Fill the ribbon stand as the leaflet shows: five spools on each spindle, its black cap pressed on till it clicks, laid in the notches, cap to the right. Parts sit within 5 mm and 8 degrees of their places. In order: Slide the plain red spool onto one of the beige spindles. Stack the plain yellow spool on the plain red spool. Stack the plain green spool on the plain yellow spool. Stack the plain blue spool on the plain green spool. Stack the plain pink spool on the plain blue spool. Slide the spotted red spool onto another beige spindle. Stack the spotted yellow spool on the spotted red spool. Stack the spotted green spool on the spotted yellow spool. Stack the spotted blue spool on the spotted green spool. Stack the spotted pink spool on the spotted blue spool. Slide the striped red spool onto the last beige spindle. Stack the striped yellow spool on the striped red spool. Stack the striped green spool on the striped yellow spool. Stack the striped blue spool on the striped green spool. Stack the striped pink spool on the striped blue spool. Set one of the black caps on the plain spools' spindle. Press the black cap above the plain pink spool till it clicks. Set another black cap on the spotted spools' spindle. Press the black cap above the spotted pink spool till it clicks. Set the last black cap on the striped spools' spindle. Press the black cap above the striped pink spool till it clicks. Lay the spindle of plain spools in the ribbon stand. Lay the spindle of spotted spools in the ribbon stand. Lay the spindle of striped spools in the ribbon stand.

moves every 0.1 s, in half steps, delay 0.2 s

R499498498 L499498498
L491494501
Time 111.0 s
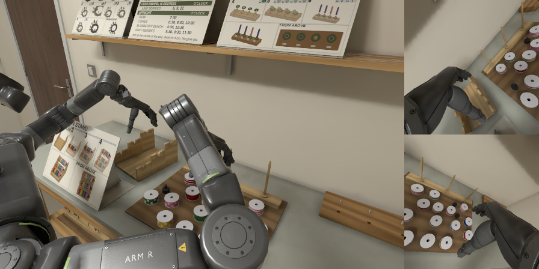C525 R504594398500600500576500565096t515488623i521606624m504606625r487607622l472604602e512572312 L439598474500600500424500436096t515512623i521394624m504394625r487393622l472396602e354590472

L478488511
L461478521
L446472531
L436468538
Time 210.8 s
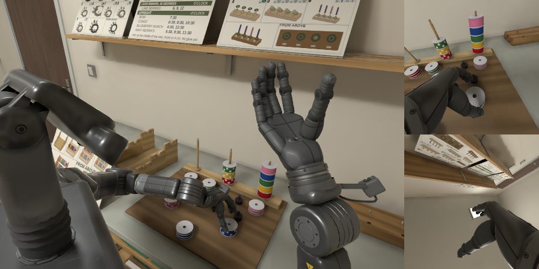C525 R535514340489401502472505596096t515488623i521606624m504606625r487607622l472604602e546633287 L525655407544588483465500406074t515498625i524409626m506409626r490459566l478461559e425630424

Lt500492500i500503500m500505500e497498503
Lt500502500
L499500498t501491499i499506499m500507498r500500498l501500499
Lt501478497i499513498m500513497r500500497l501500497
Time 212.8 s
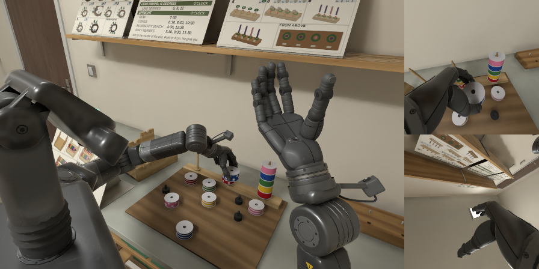C525 R535514340490401502472505596096t515488623i521606624m504606625r487607622l472604602e546633287 L528623439542589484464500407053t515489624i524421626m506421626r490458556l478458551e426611432

L508452596
L508462593
L508482574
L504496551e511484501
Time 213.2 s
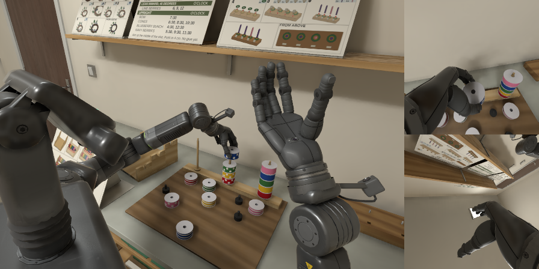C525 R535514340489401502472505596096t515488623i521606624m504606625r487607622l472604602e546633287 L530612459541590483464499407053t515489624i524421626m506421626r490457556l478458551e431605434

L502502524503498500500
hold
hold
hold
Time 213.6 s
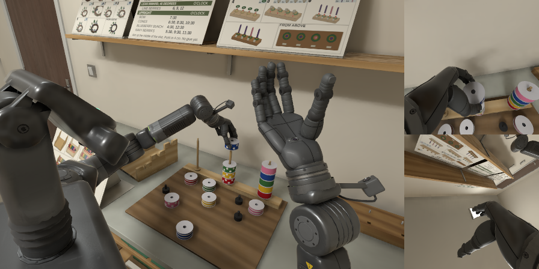C525 R535514340489401502472505596096t515488623i521606624m504606625r487607622l472604602e546633287 L531611472541590484464499407053t515489624i524421626m506421626r490457556l478458551e434601434

hold
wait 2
L500498494
hold
hold
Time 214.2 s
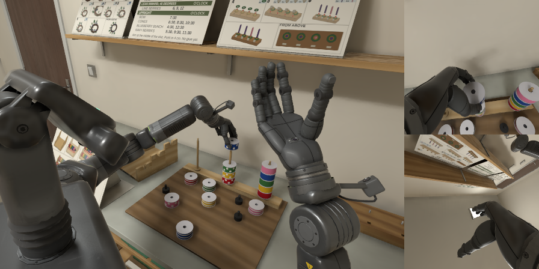C525 R535514340489401502472505596096t515488623i521606624m504606625r487607622l472604602e546633287 L531611472541590485465500406053t515489624i524421626m506421626r490457556l478458551e434601434

hold
L499502498499500498500
L497506500499500496500
L496514501
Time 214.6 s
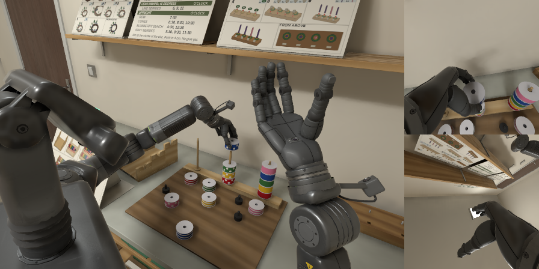C525 R535514340489401502472505596096t515488623i521606624m504606625r487607622l472604602e546633287 L531611471541590485465500406053t515489624i524421626m506421626r490457556l478458551e434601434

L499520498
L500524497
L500526497
L499516498
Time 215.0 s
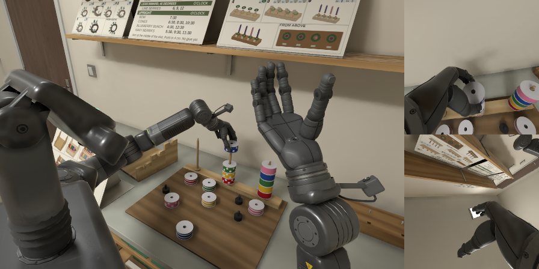C525 R534514340489401502472505596096t515488623i521606624m504606625r487607622l472604602e546633287 L531615472543589484465500406053t515489624i524421626m506421626r490457556l478458551e432603434

hold
hold
hold
L500510497
L500528497
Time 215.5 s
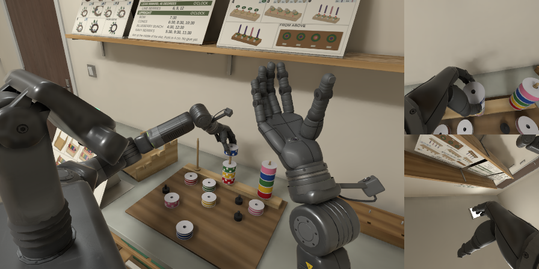C525 R535514340489401502472505596096t515488623i521606624m504606625r487607622l472604602e546633287 L531618472543589484465500406053t515489624i524421626m506421626r490457556l478458551e431605433

L499548496
L499556496
L500548497
L500532497
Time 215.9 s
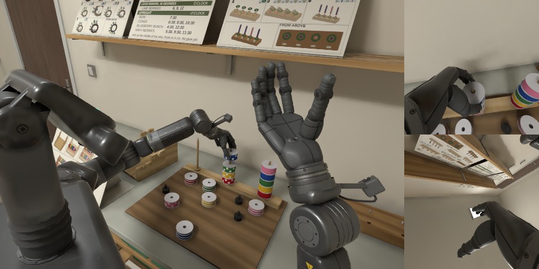C525 R535514340489401502472505596096t515488623i521606624m504606625r487607622l472604602e546633287 L531625472543589484465500406053t515489624i524421626m506421626r490457556l478458551e430608433

hold
L499502496
hold
hold
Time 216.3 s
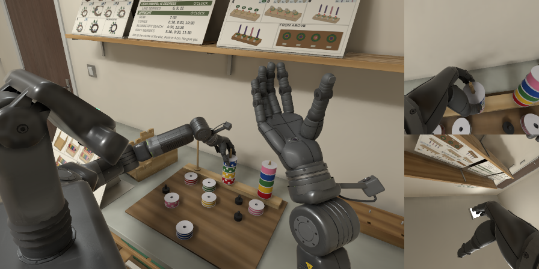C525 R535514340489401502472505596096t515488623i521606624m504606625r487607622l472604602e546633287 L531632472543589484465500406053t515489624i524421626m506421626r490457556l478458551e429611432

hold
L499498498t500495500i499502500m500503500
L497496500t500499500i500501500m500501500
L486480502t500501500i500499500m500499500
L468460506t500501500i500498500m500498500
L441444505t500502500i500497500m500497500
L419448498t500503500i500497500m500497500
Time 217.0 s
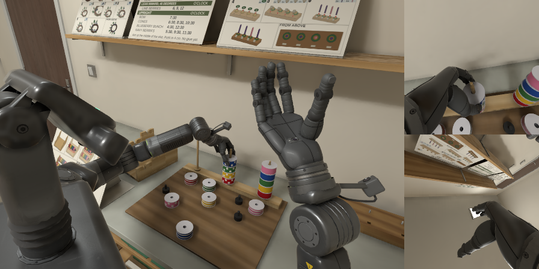C525 R535514340489401502472505596096t515488623i521606624m504606625r487607622l472604602e546633287 L530631472543589484465500406056t515491624i524421626m506421626r490457556l478458551e428611432

L410484474t500507500i500491500m500491500r500502504l500502502e405486505
L412524451t500512500i500486500m500486500r500501503l501503503e388492495
L411548439t500514500i500487500m500484500r500502507l501502506
L415550436t500509500i500489499m500489499r500500504
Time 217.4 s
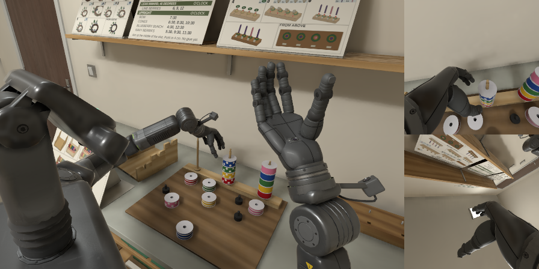C525 R534514340489401502472505596096t515488623i521606624m504606625r487607622l472604602e546633287 L516623472543589485465501406064t515494624i524416626m506416626r490457556l478459551e415607434

L413552435r499500504l500500503
L413552437499502498500t500499500r500500502l500500502
L413552437r500500502l500500502
L413552437497500500500
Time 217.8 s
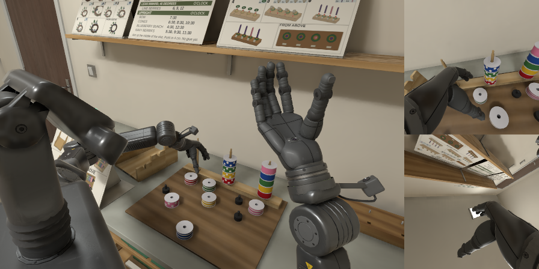C525 R534514340489401502472505596096t515488623i521606624m504606625r487607622l472604602e546633287 L498633459543589485465501406093t515508624i524400625m506400625r490458563l479461557e391603430

L415550436r500501501l500500501
L420548439r500501501
L437538451
L457524468497502500500r500501501
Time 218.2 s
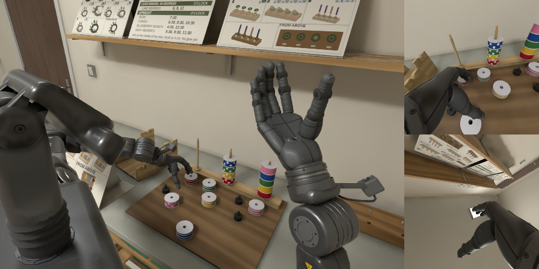C525 R534514340489401502472505596096t515488623i521606624m504606625r487607622l472604602e546633287 L480644447544589484465501406092t515506624i524399625m506400625r490459565l479461559e374586424

L479512484
L492504494500500500500
L499500496
hold
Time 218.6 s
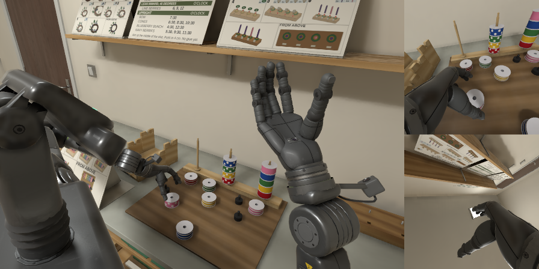C525 R534514340489401502472505596096t515488623i521606624m504606625r487607622l472604602e546633287 L471650440544588483465500406092t515506624i524399625m506400625r490460566l478461559e369575420

hold
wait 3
L501500502
hold
hold
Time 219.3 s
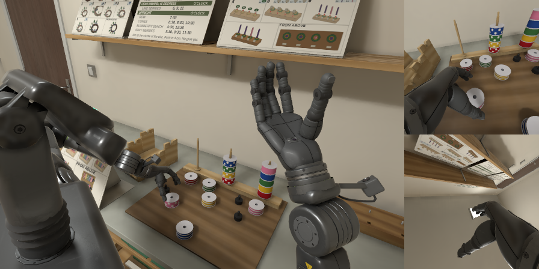C525 R534514340489401502472505596096t515488623i521606624m504606625r487607622l472604602e546633287 L470650440544588484465500406092t515506624i524399625m506400625r490460566l478461559e369575419

hold
L502510499t500495500i500507500m500506500
L503526500t500489500i500512500m500512500
L503542500t500489500i500513500m500512500
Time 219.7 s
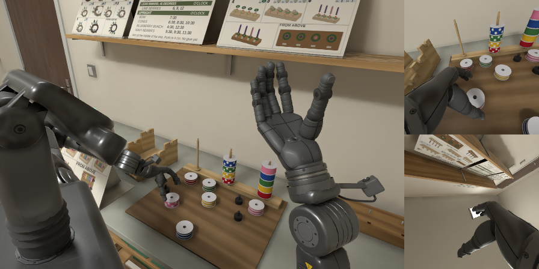C525 R534514340489401502472505596096t515488623i521606624m504606625r487607622l472604602e546633287 L470650440544588484465500406092t515506624i524400625m506400625r490460566l478461559e369575420

L500548500t500490500i500513500m500512500
L500540500t500489500i500511500m500512500
L502526499t500490500i500506500m500505500
Lt500497500i500503500m500505500
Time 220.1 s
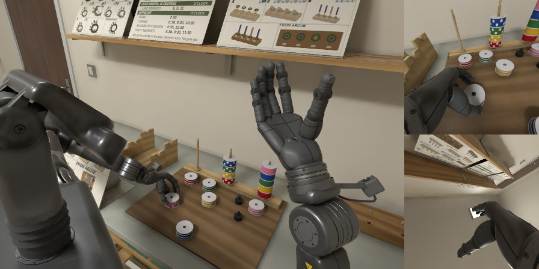C525 R534514340489401502472505596096t515488623i521606624m504606625r487607622l472604602e546633287 L470659440544588483465500406063t515493625i524416625m506415625r490460566l478461559e371580421

L500502497t500496500i499503500
Lt500484498i499510499m500509498r500499498l501500498
Lt501471495i498515498m500514497r500500497
Li499515498r500500497l501500497
L502496499i499516498m500514497r500500497
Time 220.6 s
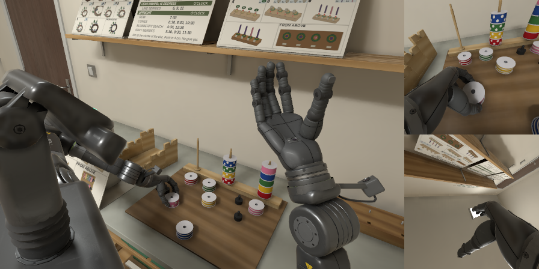C525 R534514340489401502472505596096t515488623i521606624m504606625r487607622l472604602e546633287 L471661441544588484465500406054t515489625i524420625m506420625r490460566l479461559e371582422

L502476499t501477496i499514498m500513497r500500497l501500498
L503452500t500480497i498512499m500511498r500500497l500500498
L515424506500498500500t501483498i498510499m499509499r500500497l500500498
L533410514500496500500t501485498i499508499m499507499r500500497l500500498
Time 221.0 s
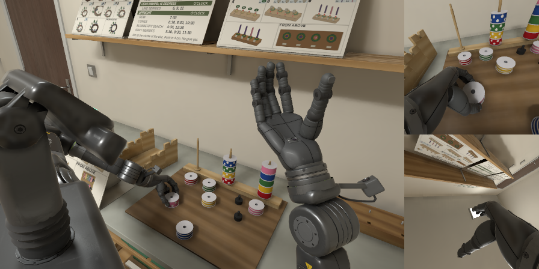C525 R534514340489401502472505596096t515488623i521606624m504606625r487607622l472604602e546633287 L470660440544588483465500406052t515488625i525422625m507421625r490460562l479461556e371581422

L559414526501496502500t501486499i499507499l500499498
L576432538501496502500t501487499m500506499r500499498l500499498
L587442544t501488499i499506499
L590442544500496500500l500499499e584604537
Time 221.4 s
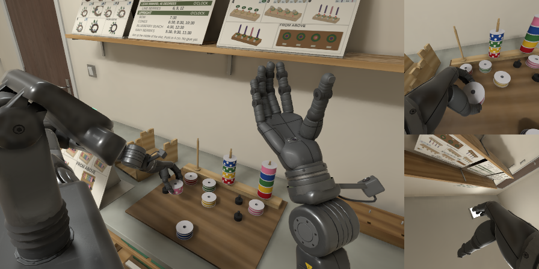C525 R534514340489401502472504596096t515488623i521606624m504606625r487607622l472604602e546633287 L477644444544589485467500406053t515489624i524422626m506421625r491460559l479461553e371581422

L590438542500496500500m500505499r499499499
L589436540501496502500t500488499l500499499
L586438540501496502500
L586436540r500499499
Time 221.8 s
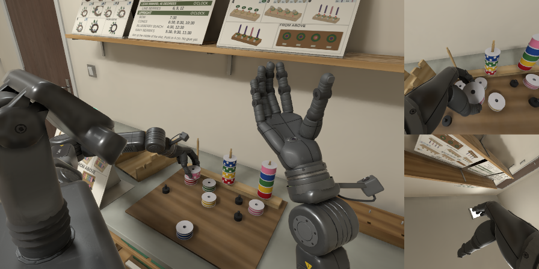C525 R534514340489401502472505596096t515488623i521606624m504606625r487607622l472604602e546633287 L494632453544589485469499405053t515489624i524422625m506421625r490459557l479459552e387601429

L585434541502496499500
L583436540503494500500
L585442541503494500500
L583450540e604472499
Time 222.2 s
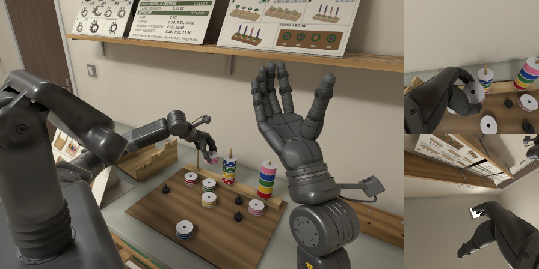C525 R535514340490401502472505596096t515488623i521606624m504606625r487607622l472604602e546633287 L512620462543589486471499404053t515489624i524422625m506421625r490458556l478459551e411608434

L567472533502496499500e577476495
L548490522502496499500e550486494
L523502512
hold
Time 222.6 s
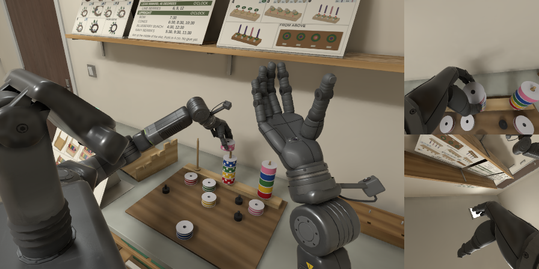C525 R535514340490401502472504596096t515488623i521606624m504606625r487607622l472604602e546633287 L528610470543589487473499404053t515489624i524422625m506421625r490458556l478459551e432603434

hold
L497498497
hold
hold
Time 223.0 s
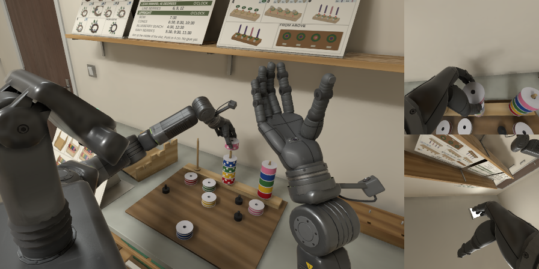C525 R534514340489401502472505596096t515488623i521606624m504606625r487607622l472604602e546633287 L531611472543589488474499403053t515489624i524422625m506421625r490458556l478459551e435603433

hold
L499496496
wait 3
L499500498
L499506498501500502500
L499514498
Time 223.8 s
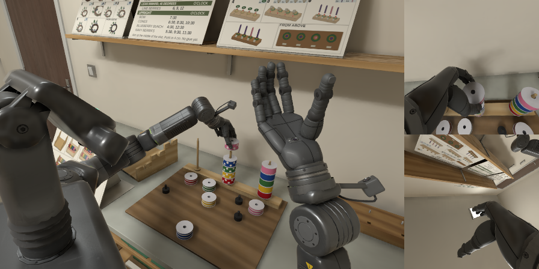C525 R535514340489401502472505596096t515488623i521606624m504606625r487607622l472604602e546633287 L531611472543589488475500403053t515489624i524422625m506421625r490458556l478459551e435603433

L500520497
L500526497
L499526496
L497516497
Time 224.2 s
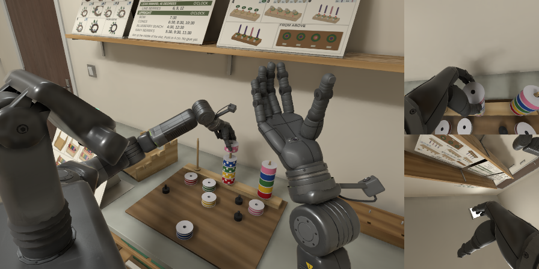C525 R535514340489401502472505596096t515488623i521606624m504606625r487607622l472604602e546633287 L531615472543590489474500403053t515489624i524422625m506421625r490458556l478459551e435604433

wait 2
L500496497
hold
L500504497
L500516497
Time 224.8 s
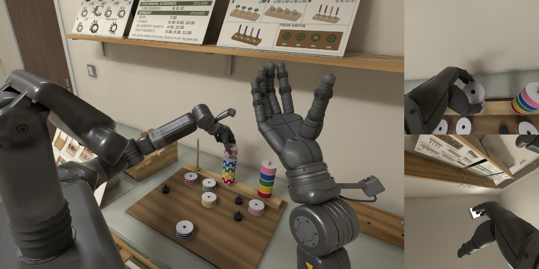C525 R535514340489401502472505596096t515488623i521606624m504606625r487607622l472604602e546633287 L531618472543590489475500403053t515489624i524422625m506421625r490458556l478459551e434606433

L500526497t499488499m501506498r500499500
L499526496
L497518497
hold
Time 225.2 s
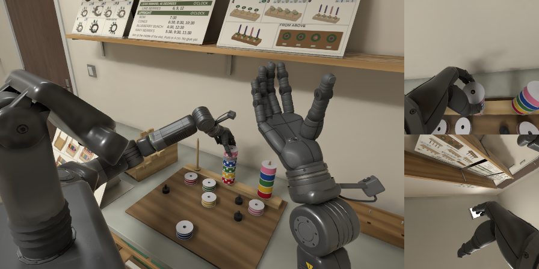C525 R535514340489401502472505596096t515488623i521606624m504606625r487607622l472604602e546633287 L531621472543590489475500403053t515489624i524422625m506421625r490458556l478459551e433608432

L500500497t501486499
Li499507499
hold
Lt501490499i500505499m500505499
